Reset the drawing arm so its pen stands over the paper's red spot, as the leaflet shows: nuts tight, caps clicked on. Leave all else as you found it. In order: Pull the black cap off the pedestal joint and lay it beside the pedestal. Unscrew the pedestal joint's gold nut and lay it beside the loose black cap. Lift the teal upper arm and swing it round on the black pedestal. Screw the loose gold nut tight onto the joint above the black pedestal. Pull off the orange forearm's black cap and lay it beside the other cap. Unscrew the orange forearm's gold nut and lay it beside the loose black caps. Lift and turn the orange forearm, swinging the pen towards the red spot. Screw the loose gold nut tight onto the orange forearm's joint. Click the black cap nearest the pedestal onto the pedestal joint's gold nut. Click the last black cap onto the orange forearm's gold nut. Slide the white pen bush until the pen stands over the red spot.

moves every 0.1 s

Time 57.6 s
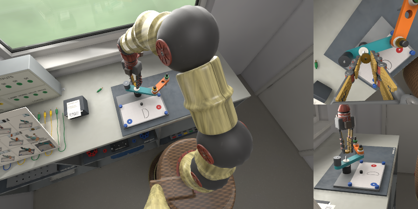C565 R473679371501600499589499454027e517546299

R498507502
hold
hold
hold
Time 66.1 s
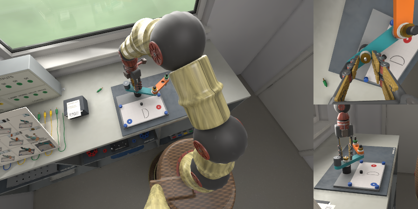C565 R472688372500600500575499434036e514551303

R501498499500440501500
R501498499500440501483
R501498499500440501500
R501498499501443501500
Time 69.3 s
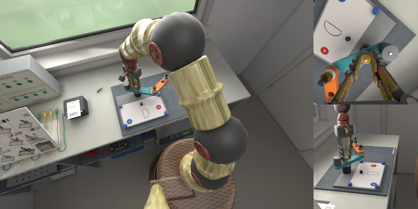C565 R472689371501600500416501555027e514551303

R500498499500560500500
R500498499500561500500
R500498499500561500500
R501498499500561500500
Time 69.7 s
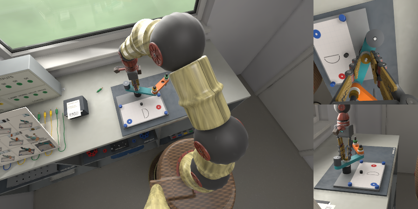C565 R472689372501600500495500600027e514551303

R501498499500560500500
R501498499500560500500
R501498499500557500515
R501498499500537500509
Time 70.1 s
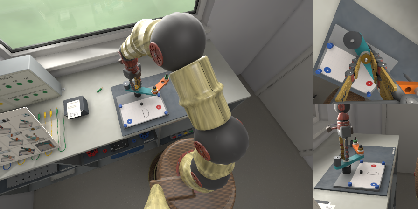C565 R472689372500600500568500573027e514551303

R501498499500516500500
Re495498505
hold
hold
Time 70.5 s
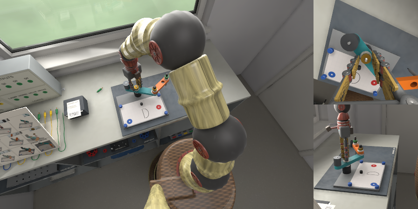C565 R472689372500600500572500569036e514550304

R501499499500496500500
R501498498500476500500
R501498498500455500500
R501498499501442500500
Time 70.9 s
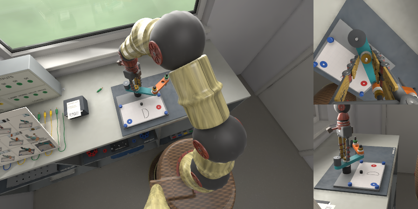C565 R472689372501600500539500592036e514550304

R502498499500440501500
R502498499500440501500
R502498499500440500500
R501499499500439500500
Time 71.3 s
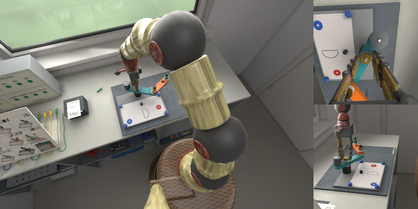C565 R472689372500600500458500591036e514550303

R500498499500439500500
R501498499500440500500
R501498499500440501500
R502498499500440501500
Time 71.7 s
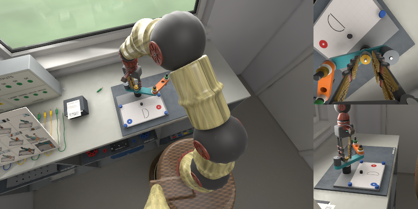C565 R472689371500600500405500530036e514550303

R501498500500440500500
R501498500501439500500
R501499499500439500500
R501498499500440500500
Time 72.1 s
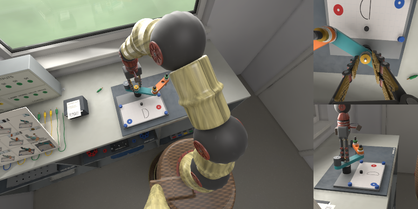C565 R472689372500600500414500449036e514551303

R501498499500440500500
R501498499500440501500
R501498499500440501500
R501498499500439500500
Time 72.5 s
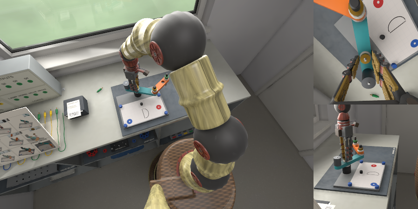C565 R472689372500600500480500402036e515551303

R501498499501439500500
R501499499501440500500
R501498499500440501500
R501498499500440500500
